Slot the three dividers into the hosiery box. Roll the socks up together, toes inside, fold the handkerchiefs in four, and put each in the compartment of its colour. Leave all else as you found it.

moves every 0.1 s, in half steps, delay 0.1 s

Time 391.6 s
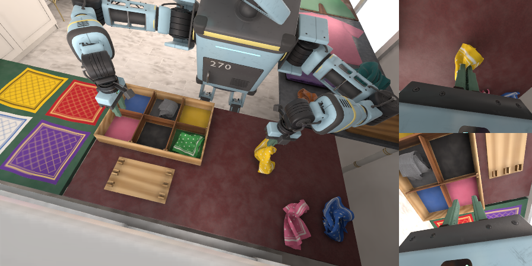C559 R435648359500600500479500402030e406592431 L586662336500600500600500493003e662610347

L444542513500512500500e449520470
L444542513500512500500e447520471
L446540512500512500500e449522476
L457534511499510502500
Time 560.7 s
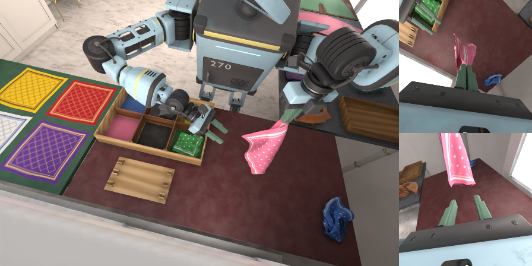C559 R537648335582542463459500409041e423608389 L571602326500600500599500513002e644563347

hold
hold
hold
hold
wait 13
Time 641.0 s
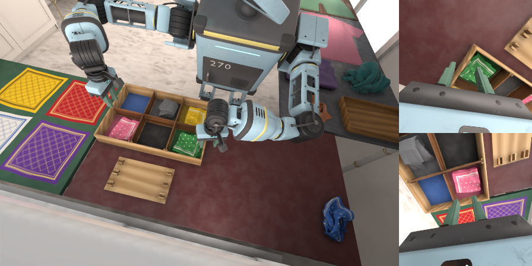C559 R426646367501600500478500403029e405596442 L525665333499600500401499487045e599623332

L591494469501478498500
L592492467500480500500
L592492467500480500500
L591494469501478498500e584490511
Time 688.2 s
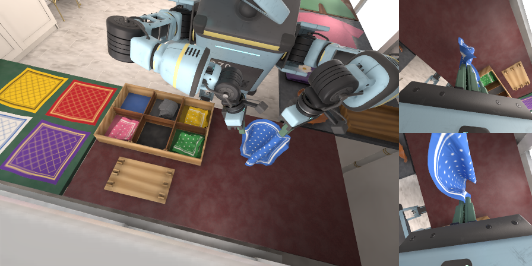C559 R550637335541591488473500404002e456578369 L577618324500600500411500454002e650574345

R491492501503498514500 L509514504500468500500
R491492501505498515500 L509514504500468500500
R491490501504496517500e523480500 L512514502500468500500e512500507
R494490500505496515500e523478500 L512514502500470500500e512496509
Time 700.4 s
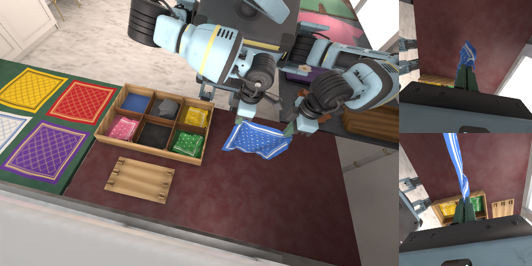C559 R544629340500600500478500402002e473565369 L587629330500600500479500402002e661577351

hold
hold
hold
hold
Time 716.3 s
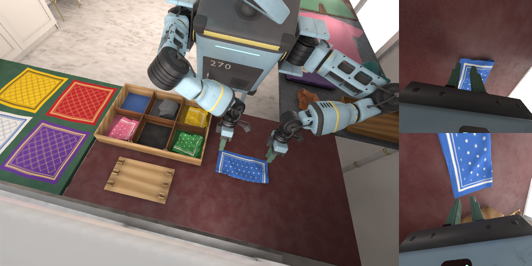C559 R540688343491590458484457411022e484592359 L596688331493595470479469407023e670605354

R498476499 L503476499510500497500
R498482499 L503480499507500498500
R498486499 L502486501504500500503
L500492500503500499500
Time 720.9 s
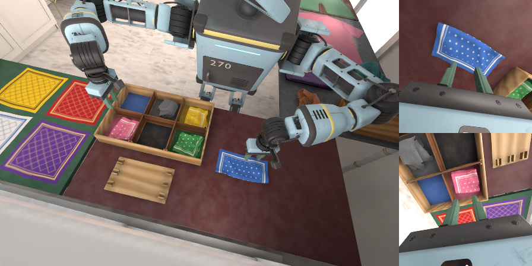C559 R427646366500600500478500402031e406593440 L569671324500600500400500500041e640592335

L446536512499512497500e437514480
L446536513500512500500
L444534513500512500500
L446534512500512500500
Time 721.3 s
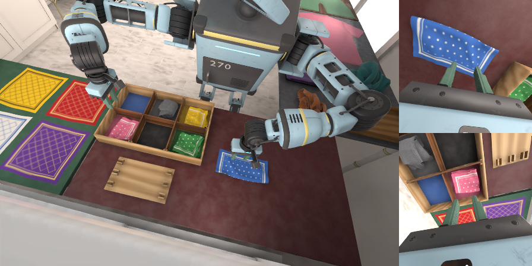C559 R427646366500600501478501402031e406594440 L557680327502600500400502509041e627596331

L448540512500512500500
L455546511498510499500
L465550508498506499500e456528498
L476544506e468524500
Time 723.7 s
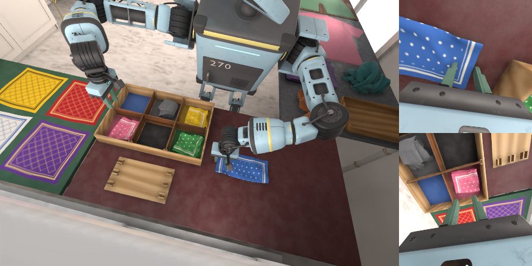C559 R427646366500600500478500402031e406594440 L542697330503600499402503518033e609608329

L505508498500500500495
L507508498
L505506498500500500496
L507508498
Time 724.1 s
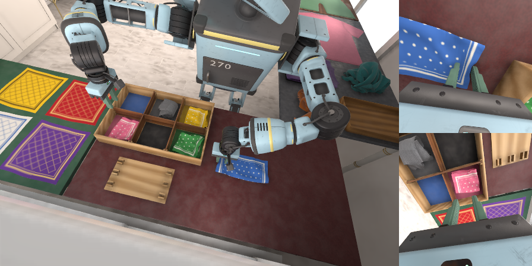C559 R427645366500600500478500402031e406594440 L543697330503600499402503518028e610608329

L507508498500500500496
hold
L507506498501500498496
hold
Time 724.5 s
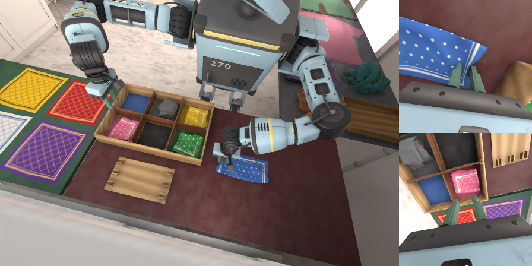C559 R427645366500600500478500402031e406594440 L544697330504600499402504519020e611608329

L507508498498500499496
L509508499
L509508499501500498496
L510508497501500496500
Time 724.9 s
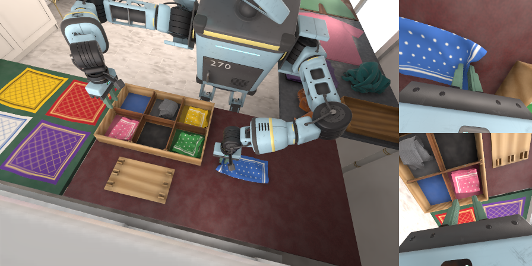C559 R427645366500600500478500402031e406594440 L545697330504600498402505519008e611607329

L510508497500498496497
L510508497
L510508497499500497497
hold
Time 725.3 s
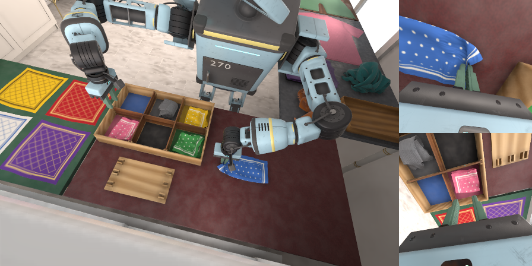C559 R427646366500600500478500402031e406594440 L546697330506600498402506518004e611607329

hold
hold
hold
L506508500501500498504
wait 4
L504496500500500500500
L511490500501498503500
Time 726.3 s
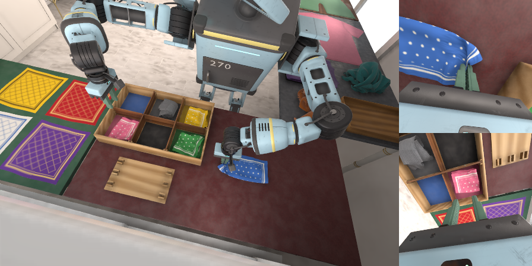C559 R427646366500600500478500402031e406594440 L546697330506600498402506519003e611607329

L514478497502498507500
L516470498503500510500
L517466496504500512500
L517468494503500514500
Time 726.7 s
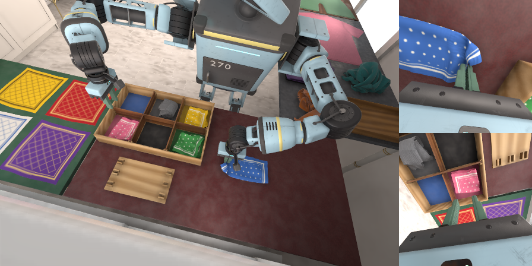C559 R427645366500600500478500402031e406594440 L549693329502600500402502518003e617605329

L517474496503500514500
L511482498503498510500
L504490500
hold
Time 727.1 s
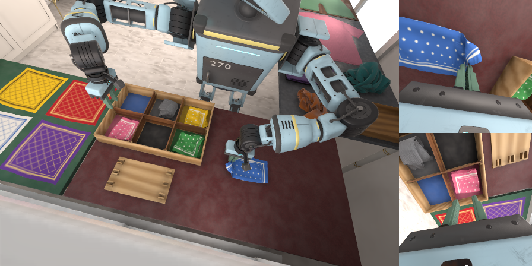C559 R427645366500600500478500402031e406594440 L552687328492600502402492518003e627603331

hold
hold
hold
L505494498500500504500
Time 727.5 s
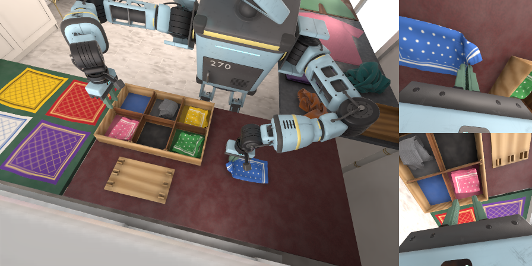C559 R427645366500600500478500402031e406594440 L552687328492600502402492518003e627603331

L512488496501500509500
L521482495502500511500
L526478495503502514500
L526474493504502517500
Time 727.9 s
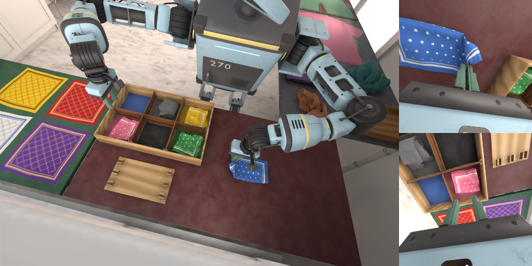C559 R427645366500600500478500402031e406594440 L556683327484599503403484518003e637602333

L526474493504500517500e554492521
L528476494504500517500
L531480493504500517500
L533486493504500517500
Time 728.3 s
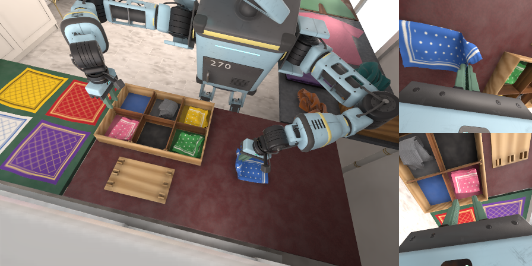C559 R427646366500600500478500402031e406593440 L562677326471596506406471518003e649601338

L533492491504500519500
L535500492504500517500
L535504492504500517500
L536504490502500516500
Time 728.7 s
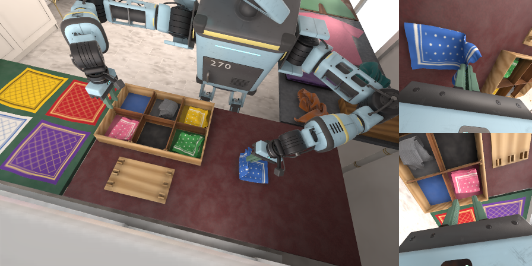C559 R427646366500600500478500402031e406593440 L569677325461592509410460517003e658604344

L536506490502500516500
L534512494504500517500
L533516493504500517500
L531518493502500516500
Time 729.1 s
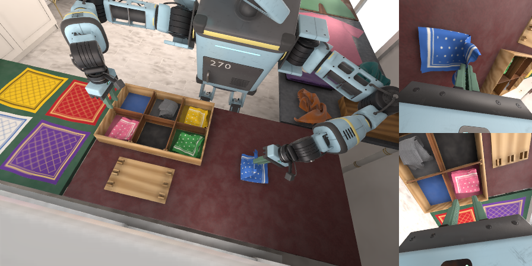C559 R427645366500600500478500402031e406593440 L576678323449585512416448515003e667607351

L528522494502500516500
L527524496503500514500
L528524494503500514500
L526526495505500515500
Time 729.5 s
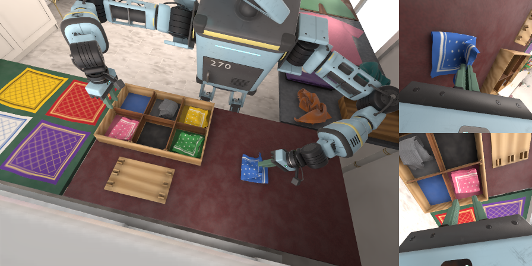C559 R427645366500600500478500402031e406593440 L582683321440579513423438514003e673612356

L523528496504500517500e508514512
L521530495503500514500e506518511
L519530496501500513500e505534515
L511526500502500511500e505550521
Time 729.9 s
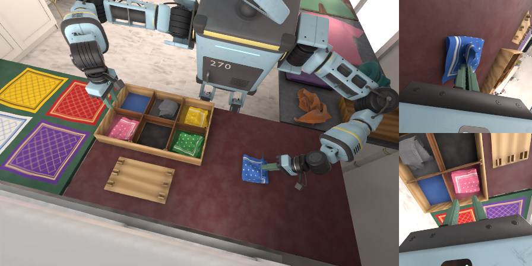C559 R427646366500600500478500402031e406593440 L587689320431571515430429512003e675616360

L511518500503500508500e505554526
L509510499e504536519
L504504500499500502500
L498500499
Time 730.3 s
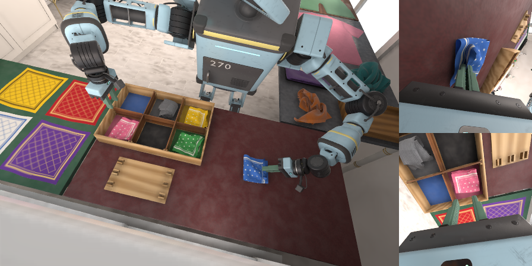C559 R427645366500600500478500402031e406594440 L589692320428567517434426512003e676625364

hold
hold
hold
L495494502500498500517
L492490503501498498522
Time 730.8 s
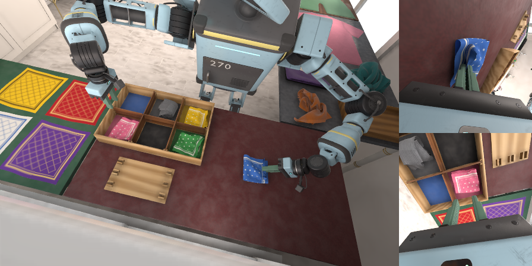C559 R427646366500600500478500402031e406594440 L589692320427567516434426512003e676626364

L507494498
L524498494
L533502493e510514519
L534504494502500501500e509530527
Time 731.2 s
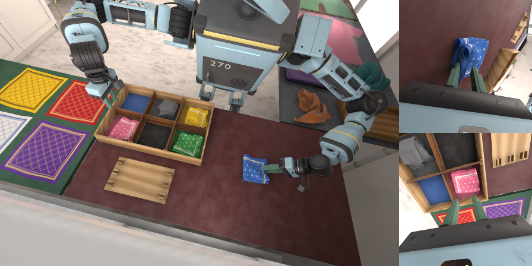C559 R427646366500600500478500402031e406594440 L591691319428567516434426511025e676625365

L534506496e506538530
L531502493500500500503e503534527
L521496495498500489500e503510514
L508486497494500476507e504488500
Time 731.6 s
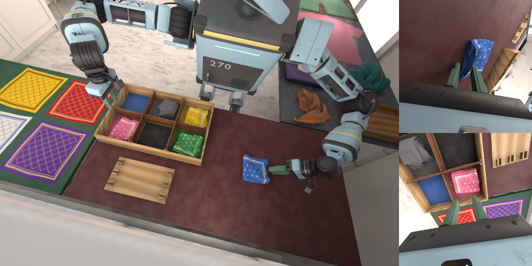C559 R427645366500600500478500402031e406593440 L599691318430569516431428511028e678632371

L499478497492500471500
L497478501494500470503
L496474500494500470500
L496476500493500469504
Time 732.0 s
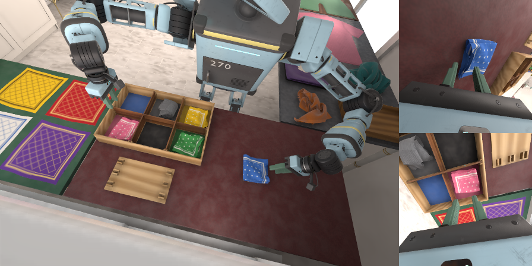C559 R427646366500600500478500402031e406593440 L599687318445583512419444514035e678629369

L496476500493500467500
L496476500495500468504
L496474500494500470500
L496476500493500469500
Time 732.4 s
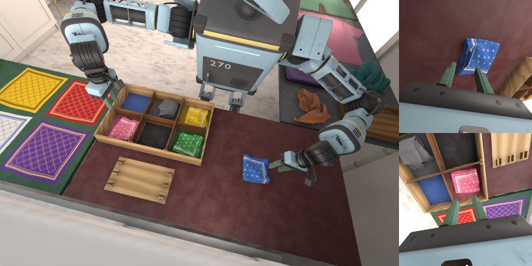C559 R427646366500600500478500402031e406593440 L598682318466594508408466516043e675627365

L497480501495502474500
L498486499496502481500
L500492500
hold
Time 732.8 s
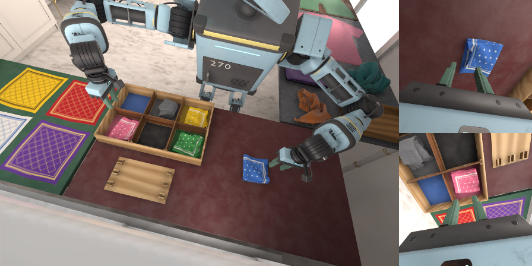C559 R427646366500600500478500402031e406593440 L597678318483598504403483518043e671627359

L500500500
hold
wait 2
L497508503499500497503
L493518508498500493505
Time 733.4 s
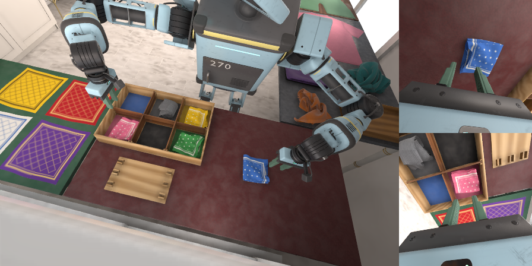C559 R427646366500600500478500402031e406593440 L597678318483598504403482518043e671627359

L489526513498502489500
L486534514497504486500
L485538516497504486500
L488540515496504488500
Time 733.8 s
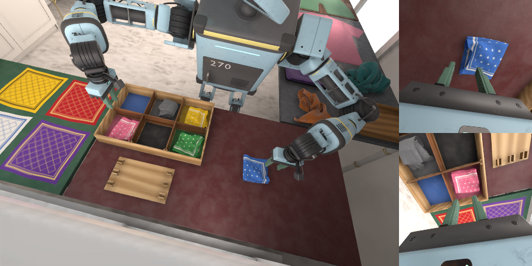C559 R427646366500600500478500402031e406593440 L595683320491600502402490520048e668630357

L490542509498502493500
L494542504
L497534503e494508498
L499524502
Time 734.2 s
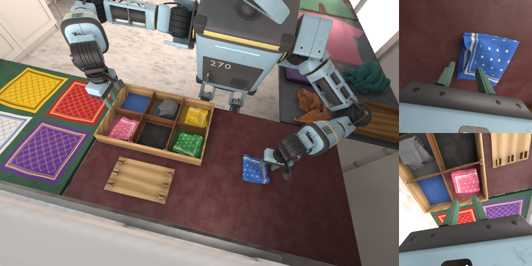C559 R427646366500600500478500402031e406593440 L593692322496600501402496521048e664634356

L500512500498500499500
hold
hold
hold
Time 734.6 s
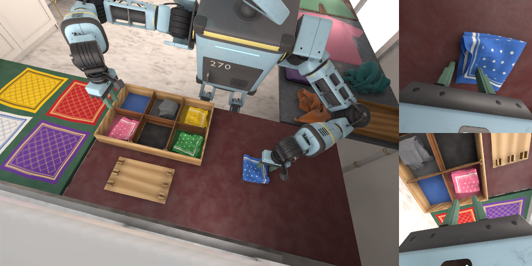C559 R427645366500600500478500402031e406594440 L593696323497600501402497521048e664635356

L500502500
L500504500
L500506500
L500508500
L500508500
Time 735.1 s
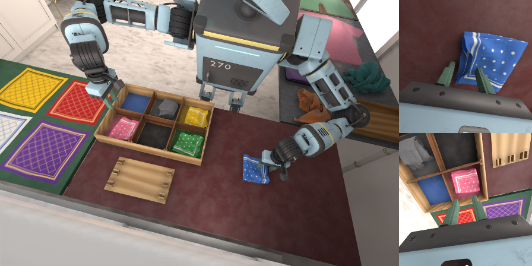C559 R427646366500600500478500402031e406594440 L593697323497600501402497521048e664635356

L500510500
L500510500500500500503
L500508500500500500503
hold
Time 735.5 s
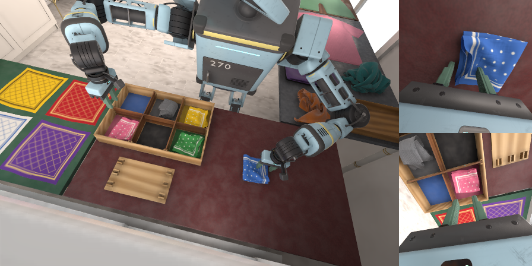C559 R427646366500600500478500402031e406594440 L593697323496600500402496521051e664635356

hold
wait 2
L500508500501500498496
hold
L497506501500500500496
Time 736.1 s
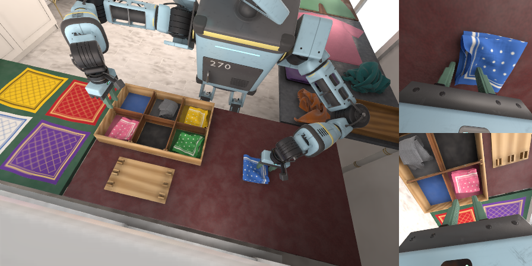C559 R427646366500600500478500402031e406594440 L592697323497600501402496521047e663635356

L496508500
L497508501500500500495
L495508502
L497506501501500498495
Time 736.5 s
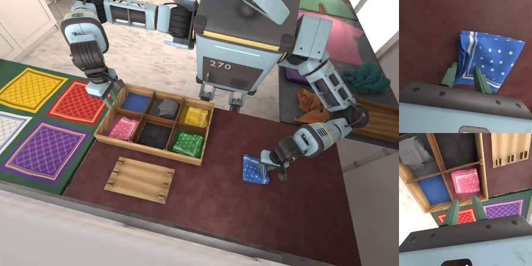C559 R427645366500600500478500402031e406594440 L592697323496600501402496521038e663635356

L495506502
L497508501500500500496
L495508502
L497508501500500500495
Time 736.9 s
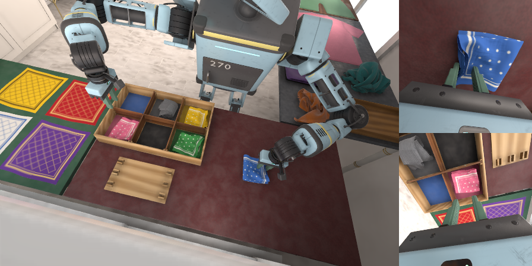C559 R427646366500600500478500402031e406594440 L591697323496600501402495522029e663636355

L495508502502500501500
L497508501502500501496
L495508502
L497508503500500500496
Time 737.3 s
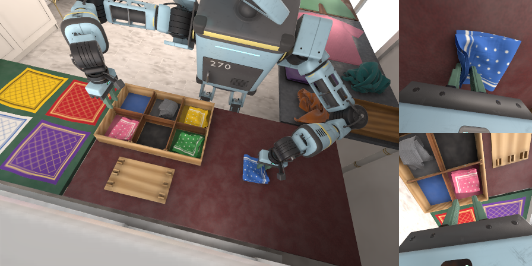C559 R427646366500600500478500402031e406594440 L590697323494600501403494522021e662636355

L495508502
L497508501502500501495
L495508502501500503500
L497508503501500503496
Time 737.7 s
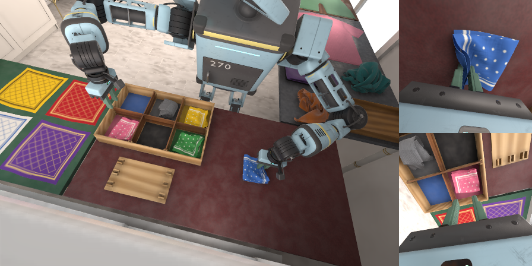C559 R427646366500600500478500402031e406594440 L589697323494600501403493522013e662636355

L495508502
L495508502502500501497
L495506502501500503500
L495508502501500503497
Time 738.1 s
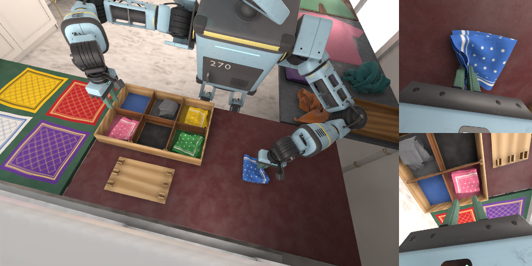C559 R427645366500600500478500402031e406594440 L588697323492600502403492522007e662637355

hold
L499508502
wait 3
L497498501
L497496501
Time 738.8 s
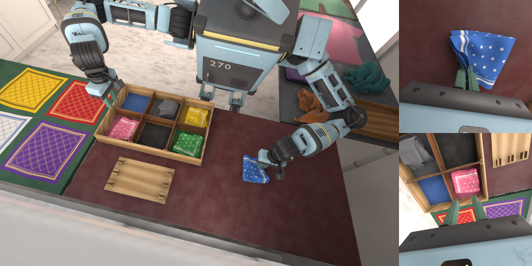C559 R427645366500600500478500402031e406594440 L587696324491600502403491522003e662636355

L496492500
L496484500
L497478501
L497478501
